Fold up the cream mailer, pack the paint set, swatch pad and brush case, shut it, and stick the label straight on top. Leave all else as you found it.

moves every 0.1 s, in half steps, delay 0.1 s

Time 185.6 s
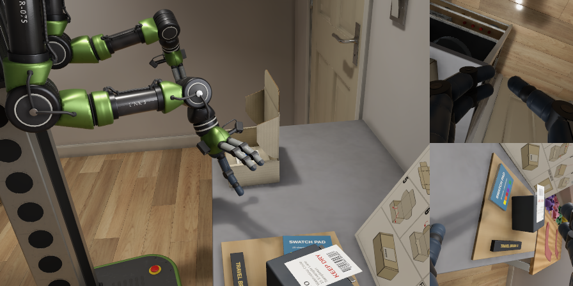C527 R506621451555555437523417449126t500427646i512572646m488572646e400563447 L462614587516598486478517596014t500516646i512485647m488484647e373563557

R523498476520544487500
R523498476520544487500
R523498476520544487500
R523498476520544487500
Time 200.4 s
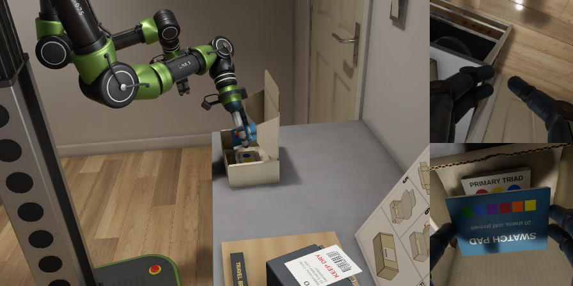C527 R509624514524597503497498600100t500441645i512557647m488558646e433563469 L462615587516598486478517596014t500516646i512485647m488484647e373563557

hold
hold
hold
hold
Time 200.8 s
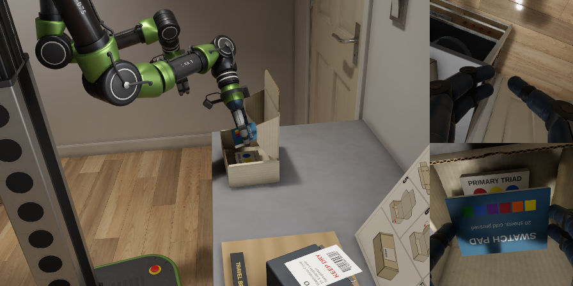C527 R509624515522597502495499600100t500441645i512557647m488558646e435562470 L461614587516598486478517596014t500516646i512485647m488484647e373563557

hold
hold
R499500498
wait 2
R505520493500500504500
R511544492500500509500
R513564491500500513500
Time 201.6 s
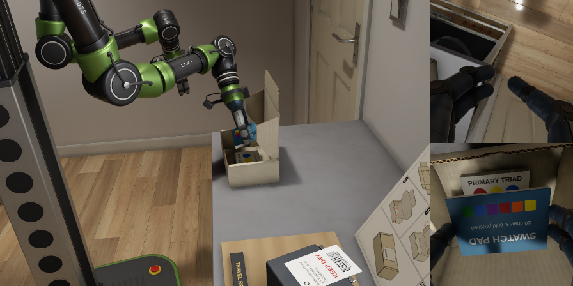C527 R509624515522598502495499600100t500441645i512557647m488558646e435562471 L462614587516598486478517596014t500516646i512485647m488484647e373563557

R510572493500500513500
R504572495500500512500
R501568497499500510500
R497554499
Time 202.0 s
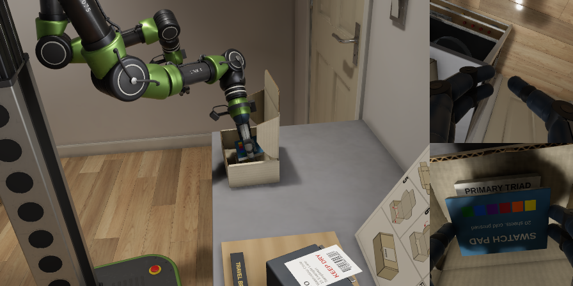C527 R511636514515599502495499600100t500441645i512557647m488558646e440561473 L462615587516598486478517596014t500516646i512485647m488484647e373563557

R497538499
R497522499
hold
hold
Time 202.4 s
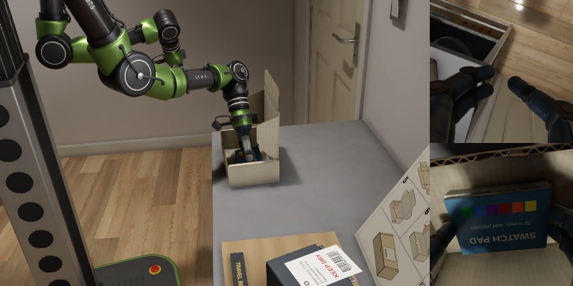C527 R511643514512599501495499600100t500441645i512557647m488558646e443560476 L462614587516598486478517596014t500516646i512485647m488484647e373563557

hold
hold
Rt500508501i500493501m500494501
Rt500499500i500500501m500499500
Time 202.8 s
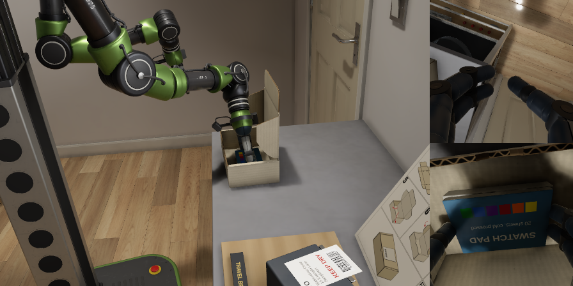C527 R511644514512599501495499600100t500441645i512557647m488558646e443560476 L462615587516598486478517596014t500516646i512485647m488484647e373563557

Rt500498500i500501500m500501500
Rt500498500i500502500m500503500
Rt500497500i500504500m500504500
Rt500493500i500508500m500508500
Ri500508500m500507500
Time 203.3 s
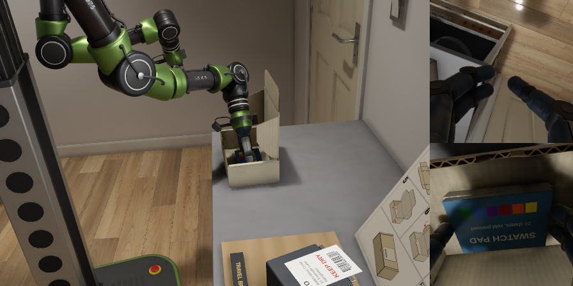C527 R511644514512599501495499600108t500436645i512562647m488562646e443560476 L462615587516598486478517596014t500516646i512485647m488484647e373563557

Ri500505500
hold
hold
R499484498501500497500
R499458498502500495500
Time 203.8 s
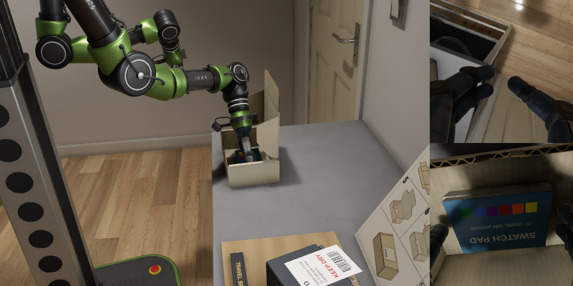C527 R511644514512599501495499600120t500431645i512568647m488568646e443560476 L462615587516598486478517596014t500516646i512485647m488484647e373563557

R497432499501500490500
R497418499500500488500
R483422489501500490500
R459438470
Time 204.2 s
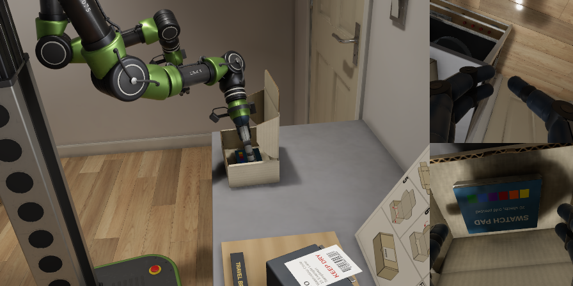C527 R511634514517599502495499600120t500431645i512568647m488568646e439561473 L462615587516598486478517596014t500516646i512485647m488484647e373563557

R436454453
R423462442
R418464437499500498500
R418466437501498497500
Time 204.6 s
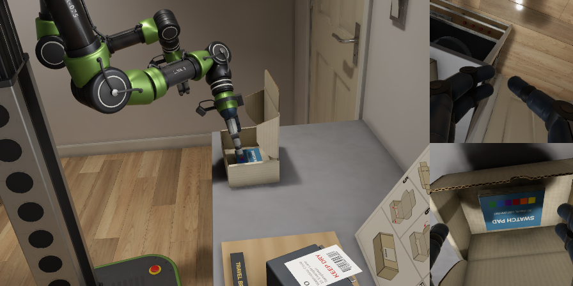C527 R502626507519598503495498600120t500431645i512568647m488568646e430564465 L462615587516598486478517596014t500516646i512485647m488484647e373563557

R432472441503506494500
R456482449510518490500
R478492455515532485500
R491498459516538484500
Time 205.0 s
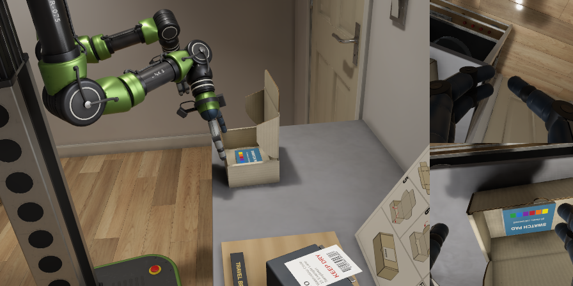C527 R492621498523597505500495600120t500431645i512568647m488568646e418565454 L461614587516598486478517596014t500516646i512485647m488484647e373563557

R496500459517542482500
R499498460517542482500
R497498461517544482500
R497498461517544482500
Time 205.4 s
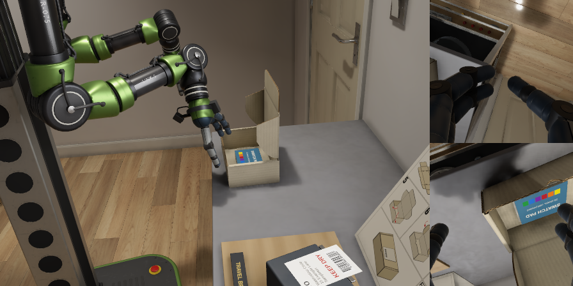C527 R492621491534594508522484596120t500431645i512568647m488568646e412565448 L462615587516598486478517596014t500516646i512485647m488484647e373563557

R497500461519544481500
R500500462519542481500
R499500460519542481500
R500500462517542482500
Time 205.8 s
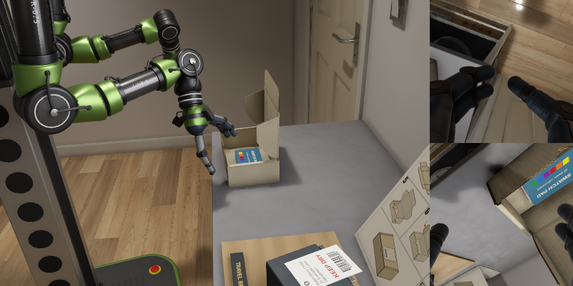C527 R492621485546589507542471586120t500431645i512568647m488568646e406564444 L462614587516598486478517596014t500516646i512485647m488484647e373563557

R497500461517542482500
R498500462517544482500
R498500462517544482500
R498500462517544482500
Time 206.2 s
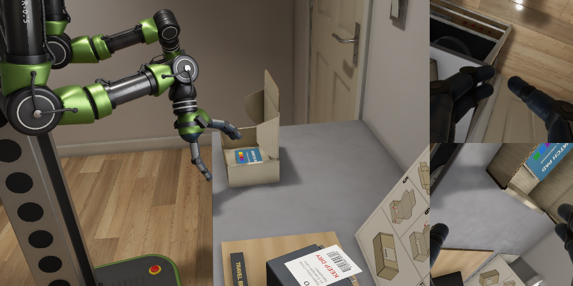C527 R492621479556583504557458571120t500431645i512568647m488568646e400562442 L462614587516598486478517596014t500516646i512485647m488484647e373563557

R499500464518544483500
R499498464516544484500
R499498464516544484500
R500500466515544485500
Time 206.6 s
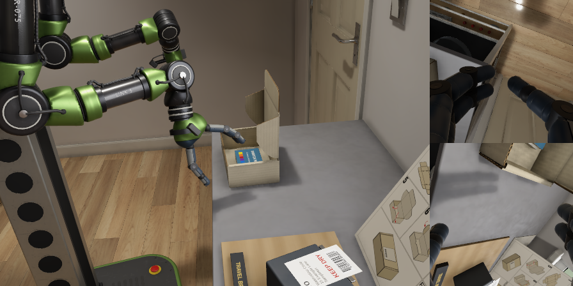C527 R492621473563577496568447551120t500431645i512568647m488568646e395561440 L462614587516598486478517596014t500516646i512485647m488484647e373563557

R499500464516546487500
R500500466516546487500
R500500466516546487500
R501500468515546485500
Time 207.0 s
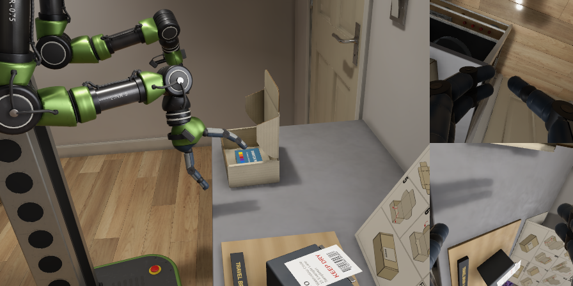C527 R493621467567573486573438527120t500431645i512568647m488568646e392560441 L462614587516598486478517596014t500516646i512485647m488484647e373563557

R500500466515546485500
R500500466516546487500
R501500465516546487500
R502500467516546487500
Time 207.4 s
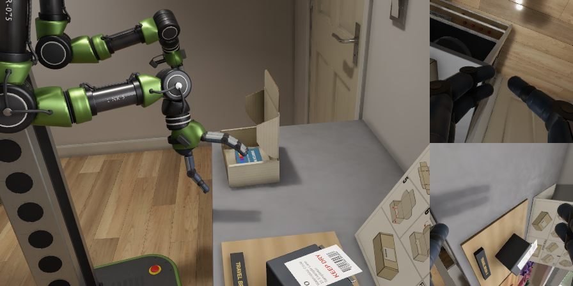C527 R493621461568569475572431503120t500431645i512568647m488568646e390559441 L462614587516598486478517596014t500516646i512485647m488484647e373563557

R502500467514546488500
R502500467514544488500
R502500467516544487500
R502500467516546487500
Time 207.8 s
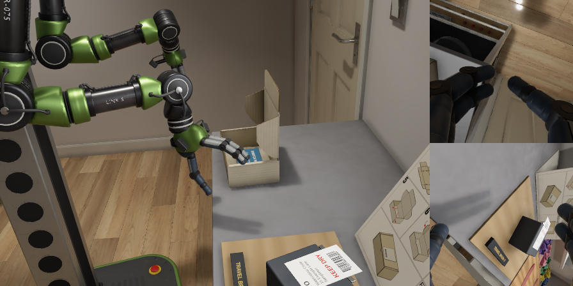C527 R493621456564567463565427479120t500431645i512568647m488568646e389559443 L462614587516598486478517596014t500516646i512485647m488484647e373563557

R502500467516546487500
R502500467514546488500
R502500467515546490500
R502500467517546489500
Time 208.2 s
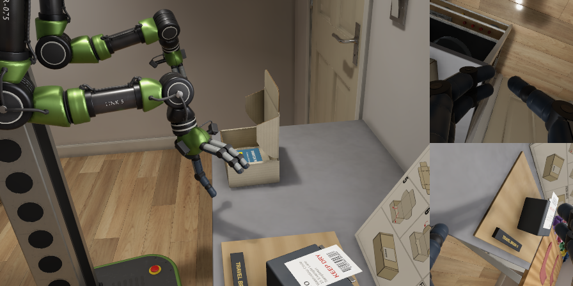C527 R494621450558566453551425458120t500431645i512568647m488568646e388559446 L461614587516598486478517596014t500516646i512485647m488484647e373563557

R502498467518546490500
R502498467518546490500
R502498467516546491500
R502500467516546491500
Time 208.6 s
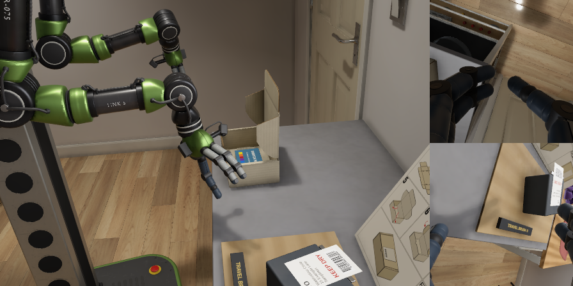C527 R494621445549568446534428439120t500431645i512568647m488568646e388560449 L462614587516598486478517596014t500516646i512485647m488484647e373563557

R504500466516546491500
R504498466518546490500
R505498468518546490500
R502498467516546491500
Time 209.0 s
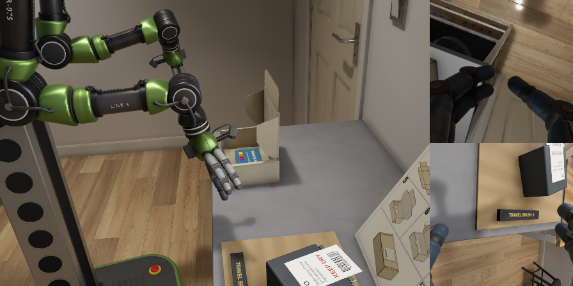C527 R495621439537572441513433427120t500431645i512568647m488568646e390561452 L462614587516598486478517596014t500516646i512485647m488484647e373563557

R502498467516546491500
R504498466516546491500
R504498466518546490500
R504498466518546490500
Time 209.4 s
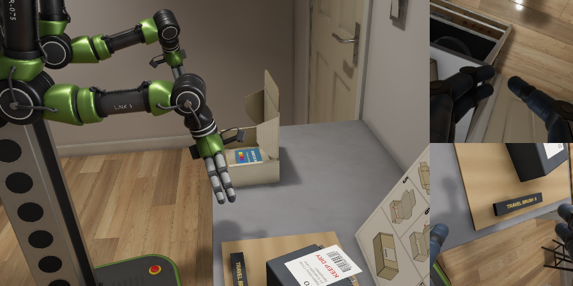C527 R495621434525576440490440420120t500431645i512568647m488568646e393561455 L462614587516598486478517596014t500516646i512485647m488484647e373563557

R501500465518546490500
R503498464517546489500
R503498464518546490500
R503498464519544489500
